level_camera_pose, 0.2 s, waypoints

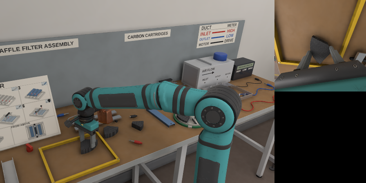R -203 709 916, 0 100 0, -80 0 60, 60. Base. Camera 743, 2 44 90, 100 -4 0
R449677479500600500420500560060 B500500500

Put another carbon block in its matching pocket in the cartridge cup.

R450667480500600500420500560050
